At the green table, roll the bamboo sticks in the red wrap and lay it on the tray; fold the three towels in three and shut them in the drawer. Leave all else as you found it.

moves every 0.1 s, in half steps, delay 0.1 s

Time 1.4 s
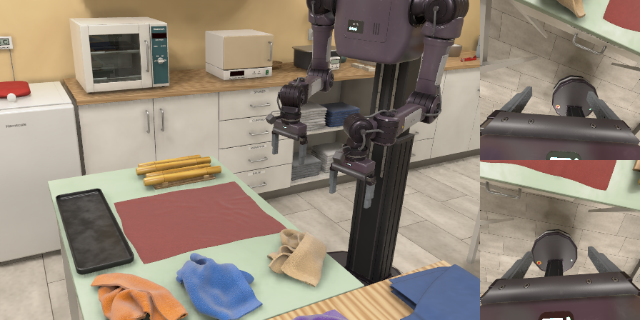C522 R545645611500600500433500574110e582594694 L584650546500600500433500574110e649594602

R488490512500500500460 L507490500
R462474534500500500460 L522468498
R442462551500500500460 L534454498
R440460555e533498473 L528464500
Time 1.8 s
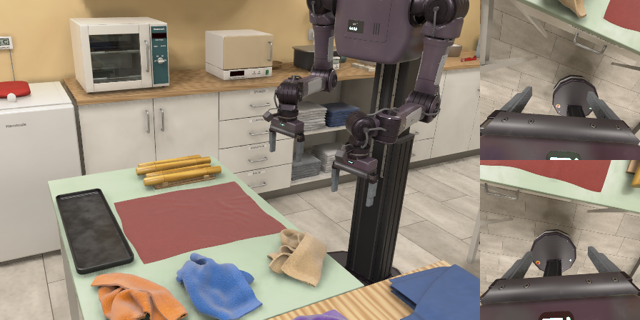C522 R541642614500600500433500574110e586594693 L586647545500600500433500574110e648594605

R462474537500500500460 L514484501
R487490513500500500464
hold
hold
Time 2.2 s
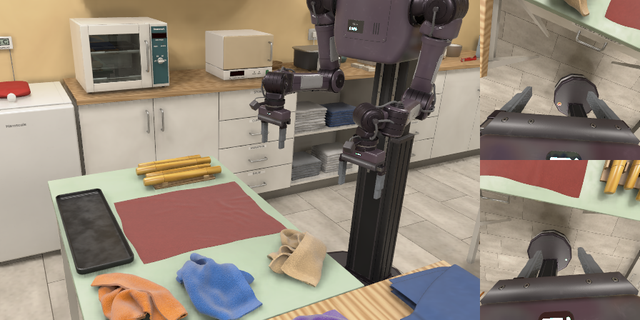C522 R533637622501600499433501574070e591593689 L589642545500600500433500574110e646594609

hold
hold
hold
hold
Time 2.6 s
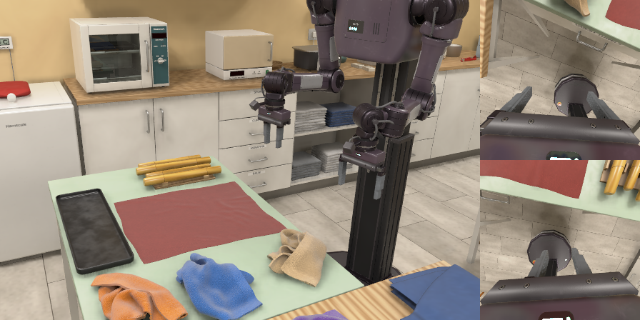C522 R532637622500600500433500574045e590593689 L589642545500600500433500574110e646594609

hold
hold
L501498502
R502498503 L502496503
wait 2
